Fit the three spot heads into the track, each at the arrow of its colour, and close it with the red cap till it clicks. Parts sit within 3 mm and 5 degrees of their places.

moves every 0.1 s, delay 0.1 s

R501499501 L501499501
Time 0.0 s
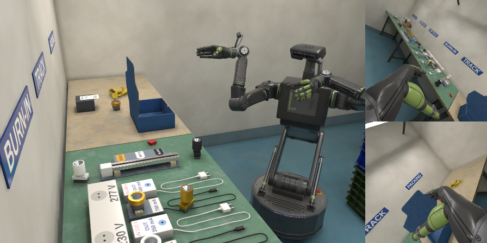C524 R534582672426508434433490574096t515488623i521606624m504606625r487607622l472604602e581651656 L636614607402522502502498600096t515512623i521394624m504394625r487393622l472396602e736626583

R501497501 L501498501
R501493501e500495500 L501494500e500495500
R502488501e500490500 L502488500e501489500
R502483501e500485500 L502483501e501484500
R502480500e500481500 L502480501e500481500
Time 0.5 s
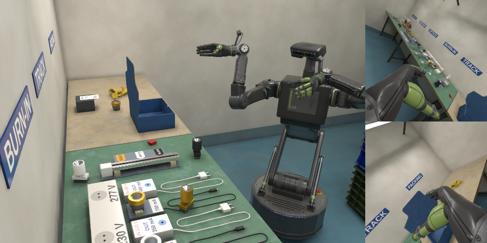C524 R534578672426508434433490574096t515488623i521606624m504606625r487607622l472604602e581646656 L636609607402522502502498600096t515512623i521394624m504394625r487393622l472396602e736621583

R501475501e500477500 L501475501e499478500
R501472501e500474500 L501473501e500476501
R502477501e500478500 L501477501e500479501
R502482501e500483500 L501481500e500483500
R501483501e500485500 L501483500e500484499
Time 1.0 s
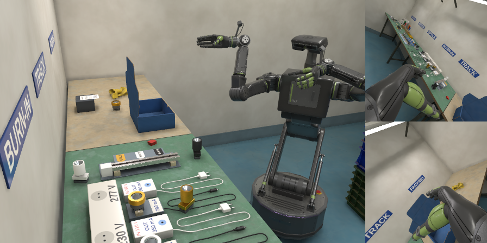C524 R534565672426509434433490574096t515488623i521606624m504606625r487607622l472604602e581634656 L636597607402522502502498600096t515512623i521394624m504394625r487393622l472396602e736610583

R501480500e500482500 L501481501e500482499
R502478501e500479500 L502479501e500480500
R502479501e500480500 L502479501e500480500
R502479501e500480500 L502479501e500480500
R501478501e500480500 L501479501e500480500
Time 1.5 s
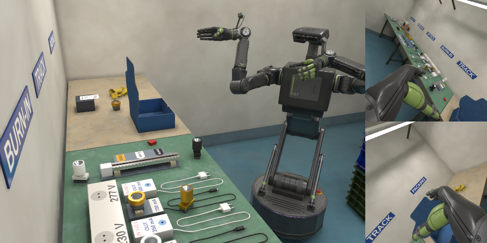C524 R534556672426509434433490574096t515488623i521606624m504606625r487607622l472604602e581625656 L636587607402522502502498600096t515512623i521394624m504394625r487393622l472396602e736601583

R501479501e500480500 L501479501e500480500
R502479501e500481500 L501479501e500480500
R502478501e500480500 L502479500e500481500
R502479501e500480499 L502479500e500481500
R501480501e501482499 L501480501e500480500
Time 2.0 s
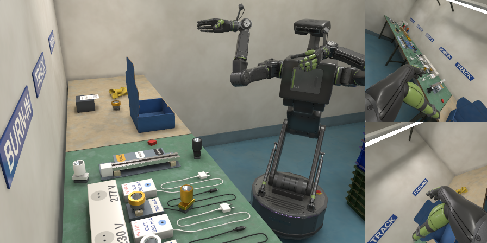C524 R534543672426509434433490574096t515488623i521606624m504606625r487607622l472604602e581612656 L636575607402522502502498600096t515512623i521394624m504394625r487393622l472396602e736588583

R501479500e500482500 L501480501e500480500
R502478500e500480500 L501479501e500480500
R502479501e500481500 L502479501e500481500
R502480501e500482500 L502480501e500482500
R501482501e500484500 L502482501e500483499
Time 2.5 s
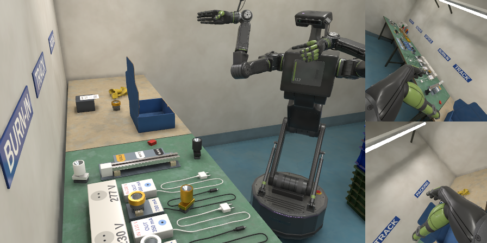C524 R534533672426509434433490574096t515488623i521606624m504606625r487607622l472604602e581603656 L636565607402522502502498600096t515512623i521394624m504394625r487393622l472396602e736579583

R501486501e501488499 L501486501e500484499
R502492501 L501492500e500491499
Le501498499
hold
hold
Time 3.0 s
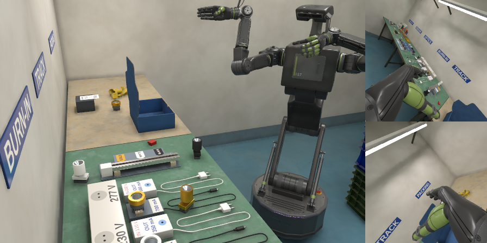C524 R534529672426509434433490574096t515488623i521606624m504606625r487607622l472604602e581598656 L636561606402522502502498600096t515512623i521394624m504394625r487393622l472396602e736572583

hold
hold
R501498501 B501500499
B505498496
B511496491
B517494485
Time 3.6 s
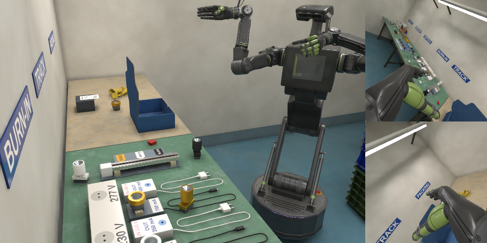C524 R533528673425508434434490574096t515488623i521606624m504606625r487607622l472604602e580597656 L635560606402522503502499600096t515512623i521394624m504394625r487393622l472396602e735572582

B523492479
B529489475
B535487470
B539486466
B543484461
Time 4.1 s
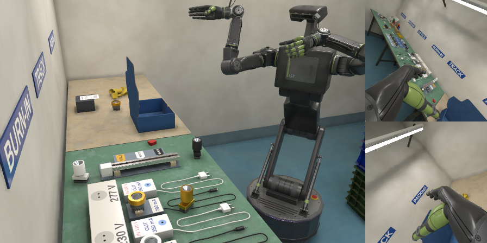C524 R517529678418508443442490581096t515488623i521606624m504606625r487607622l472604602e562598656 L611560600403522513513498599096t515512623i521394624m504394625r487393622l472396602e707572565

B547482458
B551480455
B553480453
B554479452
B556478450
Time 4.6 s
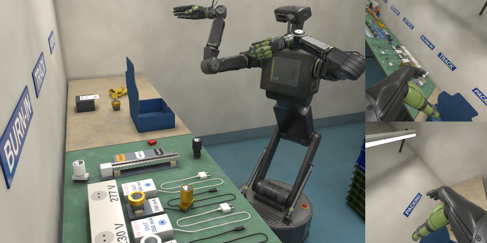C524 R493529689410509458457490590096t515488623i521606624m504606625r487607622l472604602e533597660 L572561597407522530530498595096t515512623i521394624m504394625r487393622l472396602e661572546

B557477449
B557478450
B556478451
B555479451
B553480453
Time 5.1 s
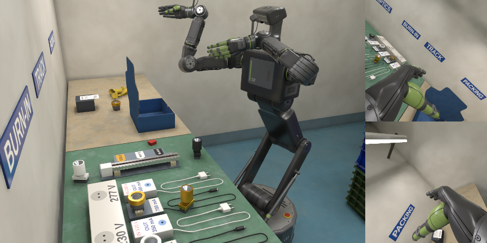C524 R469529707403509476475490596096t515488623i521606624m504606625r487607622l472604602e503597671 L529561601415522547548498588096t515512623i521394624m504394625r487393622l472396602e606572534

B550481456
B547482458
B543483461
B538486466
B534488471
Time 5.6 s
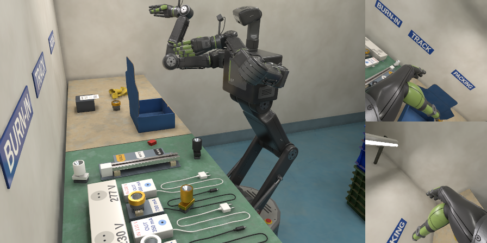C524 R453529725401509491490490599096t515488623i521606624m504606625r487607622l472604602e481597684 L495561611423522560561498579096t515512623i521394624m504394625r487393622l472396602e562572532

B528490475
B523491480
B517494485
B511496491
hold
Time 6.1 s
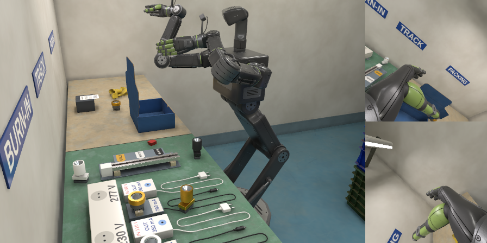C524 R446529734400509498497490599096t515488623i521606624m504606625r487607622l472604602e472597690 L481561617427522565566498575096t515512623i521394624m504394625r487393622l472396602e543572534

hold
hold
hold
hold
hold
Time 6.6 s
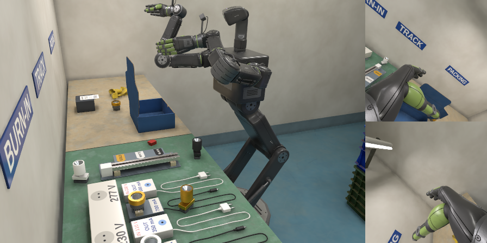C524 R447528734400508498497490599096t515488623i521606624m504606625r487607622l472604602e471597691 L482560617427522565566499575096t515512623i521394624m504394625r487393622l472396602e541572534

hold
hold
hold
hold
Lr500501500
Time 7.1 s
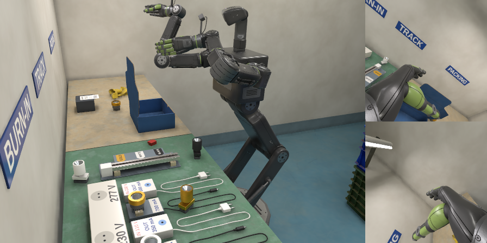C524 R446529734400508498497490599096t515488623i521606624m504606625r487607622l472604602e471597691 L481560617427522565566498575096t515512623i521394624m504394625r487393622l472396602e541572534

R501499499 Li501500500m501500500r500518501l500505503
Li502500500r501547490l503533506
Lm502500500r502563461l507560489
Li502500500r502545449l507558460
Lr501519457l502531454
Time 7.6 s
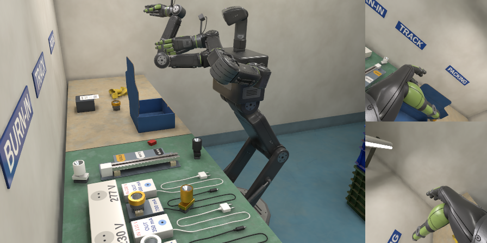C524 R446529734400508498497490599096t515488623i521606624m504606625r487607622l472604602e471597691 L481561617427522565566498575096t515512623i523395624m506394625r489458588l478455592e541572534

Ll501507471
Lr501500494l500499489
L501500498t500496501i500506501m500505500r501500497l501499495
L502506488t500488501i500515501m500512500
L504513474500499499500t500489501i500514501m500512500r500500499
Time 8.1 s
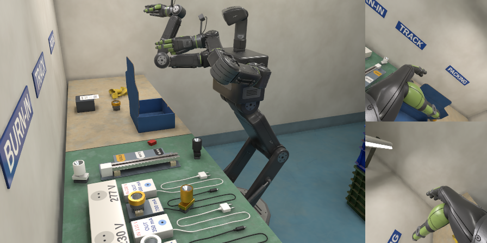C524 R446529734400508498497490599096t515488623i521606624m504606625r487607622l472604602e471597691 L481561616427522565566498575096t515510624i524399625m506397625r490460567l478461560e541572534

L505518462499498499500t500487500i500511500m500512500
L506522455498497498500t500495500i500504500m500505500
L507524453497496497500t500494500i500503500m500505500
L506524454497495497500t500495500m500502500
R501499501 L506524455497495496500t500487500i500505500m500506500r500500498l500500498
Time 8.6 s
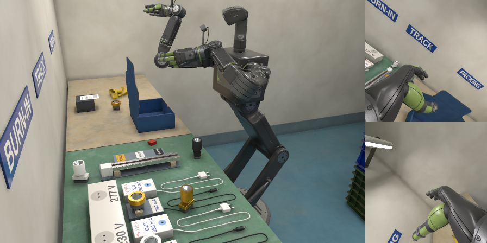C524 R446529733400508498497490599096t515488623i521606624m504606625r487607622l472604602e471597691 L483573594425527560562499578069t515496624i524412626m506410625r490460566l479461559e559584520

L505524455497495496500t500496500i500501500m500502500r500500499l501500500
L505524454497495496500t500502500i500499500r500500501l500500501
L505524453497495496500r500500501l500500501
L506524454497495496500
L506524455497495496500
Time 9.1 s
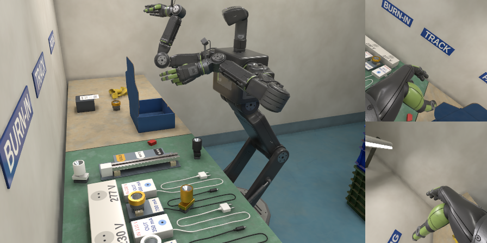C524 R446529734400508498497490599096t515488623i521606624m504606625r487607622l472604602e471597691 L486589565422537550554499584065t515493624i524413626m506413625r490460566l479461560e590594513

L505524454497495496500
L505523455498495496500
L507523455498495496500
L509523455497495496500
L511523455497495496500
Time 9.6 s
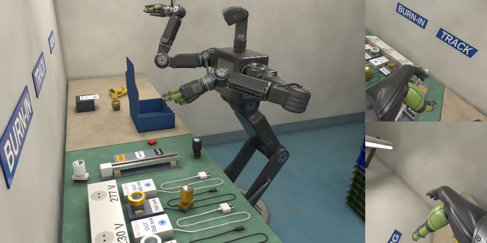C524 R446529734400508498497490599096t515488623i521606624m504606625r487607622l472604602e471597691 L489603539421545541546499589065t515493624i524413626m506413625r490460566l479461559e609595516

L513523455498495496500
L516523456498494496500
L518523457498494495500
L520521458498495495500
L521520458498495496500e517499507
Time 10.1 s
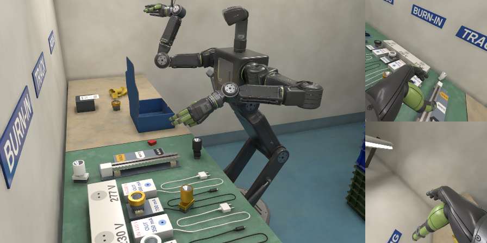C524 R446529733400508498497490599096t515488623i521606624m504606625r487607622l472604602e471598691 L497615516421552532537499593065t515493624i524413626m506413625r490460566l479461559e619593519

L523521459498495496500e516500506
L525520459498495496500
L525519460498495495500
L525522459498495495500
L524520460498495496500
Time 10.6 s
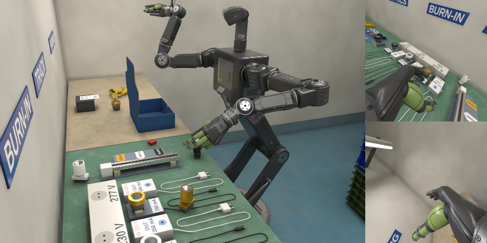C524 R446529733400508498497490599096t515488623i521606624m504606625r487607622l472604602e471598690 L511629490424560523528500596065t515493624i524413626m506413625r490460566l479461559e627591523

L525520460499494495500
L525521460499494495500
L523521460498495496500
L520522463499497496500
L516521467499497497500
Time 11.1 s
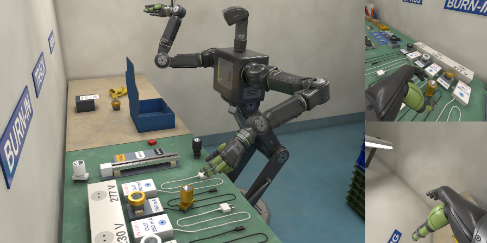C524 R447529733400508498497490599096t515488623i521606624m504606625r487607622l472604602e471598690 L523640469427566515520500598065t515493624i524413626m506413625r490460566l479461559e627589523

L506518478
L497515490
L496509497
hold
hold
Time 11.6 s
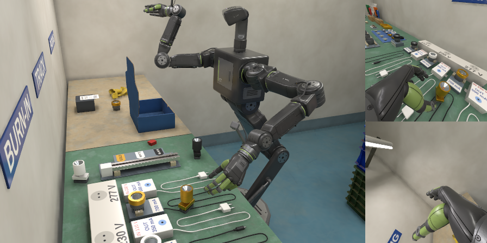C524 R446529733400508498497490599096t515488623i521606624m504606625r487607622l472604602e471598691 L524649460428568513518500598065t515493624i524413626m506413625r490460566l479461559e621592520

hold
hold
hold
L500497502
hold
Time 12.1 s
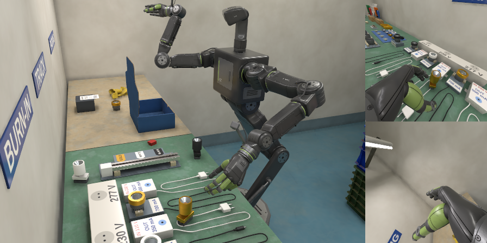C524 R446529733400508498497490599096t515488623i521606624m504606625r487607622l472604602e471598691 L524649460428568513518500598065t515493624i524413626m506413625r490460566l479461559e622592520

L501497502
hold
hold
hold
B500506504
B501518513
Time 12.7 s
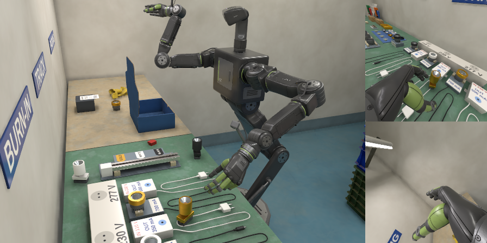C524 R446529733400508498497490599096t515488623i521606624m504606625r487607622l472604602e471598691 L524648460428568513518500598065t515493624i524413626m506413625r490460566l479461559e622592520

B501532522
B501540527
B501541528
B501536525
B500525517
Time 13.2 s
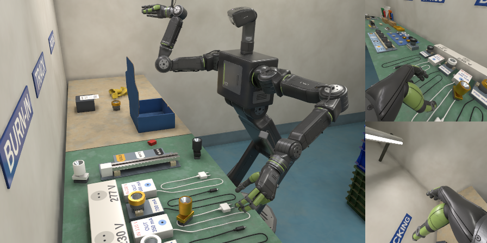C524 R447528698401508488488489599096t515488623i521606624m504606625r487607622l472604602e475597660 L551650435427568506508499600065t515493624i524413626m506413625r490460566l479461559e641592506

B500510507
hold
hold
hold
hold
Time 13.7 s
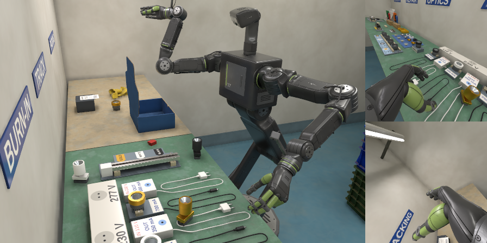C524 R445530699401509487487490599096t515488623i521606624m504606625r487607622l472604602e475598658 L553647435427568505507501600065t515493624i524413626m506413625r490460566l479461559e644591504

hold
hold
hold
hold
hold
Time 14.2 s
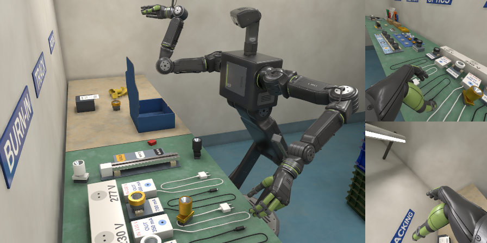C524 R446529697401508487486490599096t515488623i521606624m504606625r487607622l472604602e476598657 L554649434427568505507500600065t515493624i524413626m506413625r490460566l479461559e644592504

L486496504500503500500
L471494506500505500500
R501499500 L459493508500508500500
L453491510500510500500
L452493511500510500500
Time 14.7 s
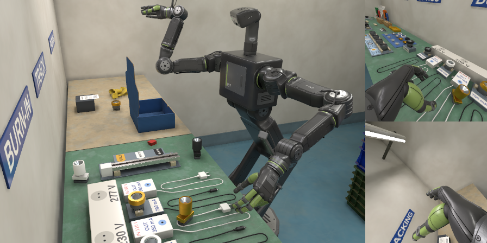C524 R446528696401508487486490599096t515488623i521606624m504606625r487607622l472604602e476598657 L540647437428568512517500599065t515493624i524413626m506413625r490460566l479461559e638595501

L458497510499508501500
L469502508499506501500
L481506506500503500500
L491504504
L498500502
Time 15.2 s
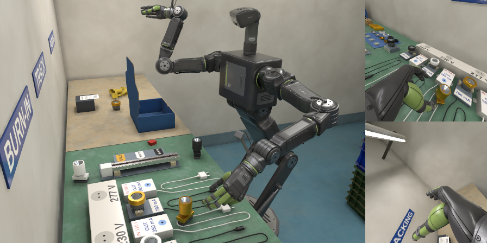C524 R446529697401508487486490599096t515488623i521606624m504606625r487607622l472604602e476597657 L522648441429568521528500596065t515493624i524413626m506413625r490460566l479461559e625602497

hold
hold
L491507503500501500500t500497500i500503500m500503500
L481516505499502500500t500491500m500504500r500500499
L476521506t500497500i500503500m500503500r499500500
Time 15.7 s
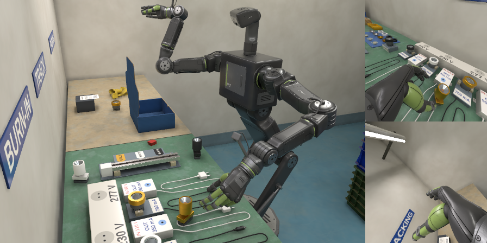C524 R446528697401508487486490599096t515488623i521606624m504606625r487607622l472604602e476597657 L517651442430568521529500596060t515490624i524415626m506415625r490460566l479461559e621604496

L476521507500501500500t500489499i500505499m500505499r500500499l500500499
L476522508t500503500i500501500m501500500r500500501l501500500
L477521508m500499500
L482516507499500500500l500500501
L488511506m500499500
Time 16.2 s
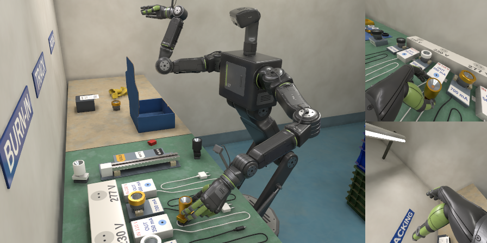C524 R446529697401508487486490599096t515488623i521606624m504606625r487607622l472604602e476597657 L505663445430568522531500595057t515489624i524417626m506417625r490460566l479461559e611610495

L494505503
hold
hold
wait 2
L501499502t500494500i500506500m500506500
L502499501t500488500i500512500m500512500
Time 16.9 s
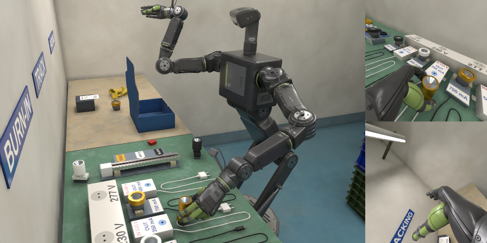C524 R446528697401508487486490599096t515488623i521606624m504606625r487607622l472604602e476597657 L503665445430568522530501595057t515490624i524418626m506417625r490460566l478461560e608612495

Lt500488500i500512500m500512500
Lt500490500i500506500m500505500
Lt500501500
Lt500493499i499504499m500504499r500500498l501500499
Lt501485497i499509498m500508498r500500497l501500497
Lt501479495i499511498m499510497
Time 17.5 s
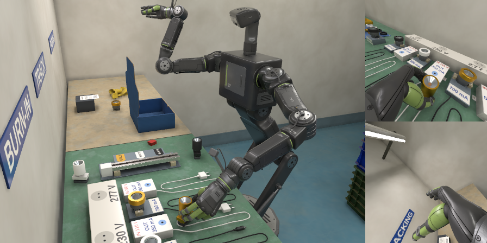C524 R446529697401508487486490599096t515488623i521606624m504606625r487607622l472604602e476597657 L503665445430568522530501595039t515481625i524427626m506427625r490460566l479461559e608612495

Li499510498r500500497l501500497
Lt502478494i499513497m499512496r500500497l501500497
Lt502478495r500500497
Lr500500497l500500498
R501499499 Lr500500497l500500498
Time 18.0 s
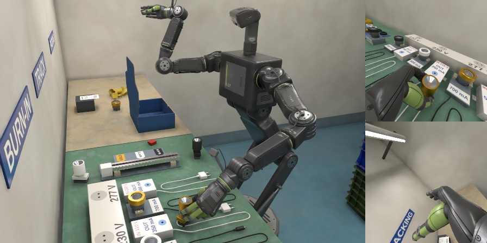C524 R446529697401508487486490599096t515488623i521606624m504606625r487607622l472604602e476597657 L503665445430568522530501595037t515480624i524428625m506427625r490460561l479461555e608612495

R502499488 L500493502
R503499474500498500500 L500488502m500511497r500499497l500499498
R504499461500496499500 L501483501
R506499454500494498500 L501481503
R506499451500491497500e507496475 L501479508e505489498
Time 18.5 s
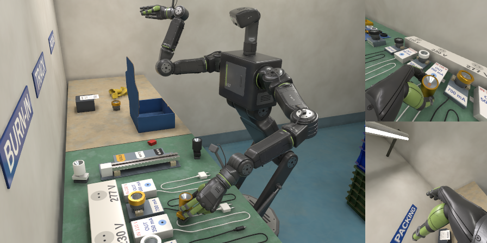C524 R448528680402510482481490598096t515488623i521606624m504606625r487607622l472604602e478598647 L503660446430568522530501595037t515480624i524429625m506428625r491459557l479460552e610610495

R505499452500489496500 L501479513500501500500r499499499l500499499
R504499453500487495500 L501482519500503500500
R504499453501487495500 L501486523500504500500
R505498451501487496500e510495477 L501489524500505500500r500498499
R505498451501487496500e508496485 L501491524500505500500e503496499
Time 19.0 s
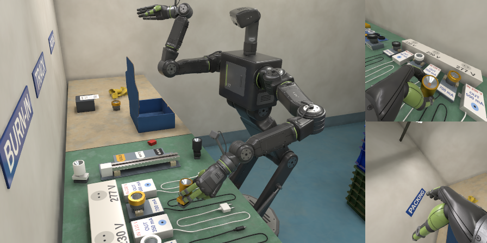C524 R450528654409517463461491592096t515488623i521606624m504606625r487607622l472604602e482595636 L504652454431568525534501594037t515480624i524429625m506428625r490458556l478459551e614606495

R504499452501487496500 L502494525500505500500e509498501
R503499453501487496500 L502495525500505500500
R504498452502487496500 L501495526501505500500
R505498452502487496500 L501496525501505501500
R504499452502487497500 L502497525500505501500
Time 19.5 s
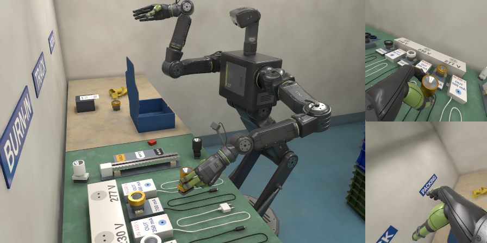C524 R453528622424526441437492577096t515488623i521606624m504606625r487607622l472604602e490592622 L504650468434568532544500590037t515480624i524429625m506428625r490457556l478459551e619604495

R504498452502488497500e511499486 L502497525500505500500
R504498451502488496500e506496493 L501497526500505500500
R504499452502487496500e503495497 L501497526500505500500
R504499453502487497500e499495502 L501498526500505500500
R504500453502487498500e497495504 L501497525500505500500
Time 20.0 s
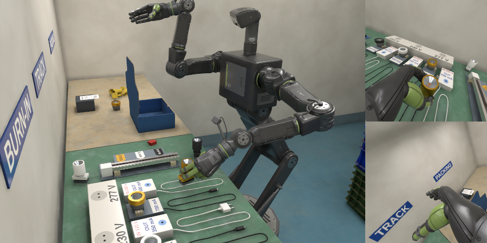C524 R456528593441534426421494560096t515488623i521606624m504606625r487607622l472604602e494589619 L505649482437568538552500585037t515480624i524429625m506428625r490457556l478459551e622604496

R503506453502487498500e495499506 L501497525500505500500
R503514456503487497500e493503508 L501497525500505500500
R502525462503487497500e491512510 L501499526500505500500
R501534470503488498500e489520513 L501498525500505500500
R500542480503488498500e485527521 L502498525500505500500
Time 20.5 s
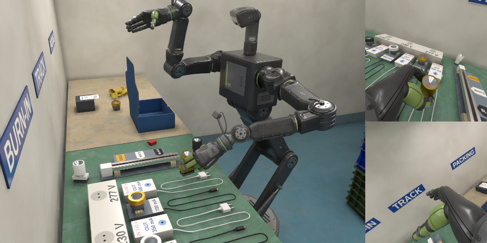C524 R458537571460540418409495542096t515488623i521606624m504606625r487607622l472604602e491591622 L505649494441568543559500581037t515480624i524429625m506428625r490457556l478459551e623603496

R499547489503487498500e482532530 L502497526500505500500
R499549496503487498500e481531537 L501497526500505500500
R499549501503487498500e483530541 L500497525500505500500t503478495
R499552503504487498500e485529546 L501499526500505500500
R499550503504487499500e491528542 L502498525500505500500
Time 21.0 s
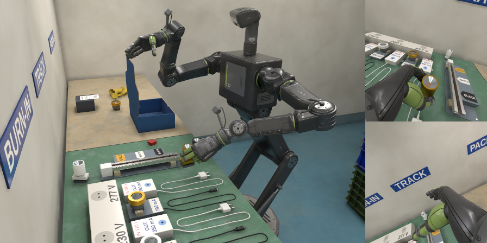C524 R458565565482547414402497519096t515488623i521606624m504606625r487607622l472604602e482607639 L506648507445568549566500575037t515480624i524429625m506428625r490457556l478459551e624603496

R499551502504487499500e499533532 L502499525500505500500
R499551502504487499500e505537524 L501499525500505500500
R498550502504487499500e510538519 L500499525500505500500
R498550502504488500500 L500500525500505500500
R498550501504488500500 L501501524500504500500
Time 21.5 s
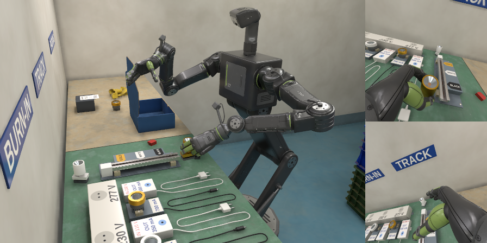C524 R458594565504554416400498494096t515488623i521606624m504606625r487607622l472604602e482626656 L506649520450568553573500568037t515481624i524429625m506428625r490457556l478459551e622604496

R499551501505488500500 L501502524500504500500
R499551501504488500500 L500503523500504500500
R499550501504488500500 L499504522
R498550501504489501500 L499506519500501500500
R499550501503490501500 L499507515500501501500
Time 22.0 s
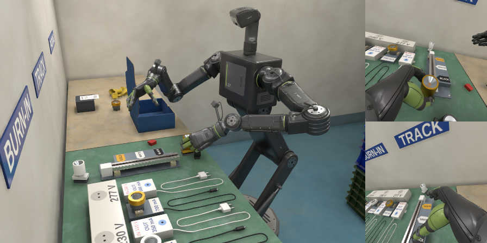C524 R457622565523561424404499471096t515488623i521606624m504606625r487607622l472604602e488640667 L506651532453568556577500564037t515481624i524429625m506428625r490457556l478459551e619607496

R500547501502493500500e509513514 L498508511
R500541502502496500500 L498507508
R500532502501498500500 L499506505
R500521501 L499505504
R500510501
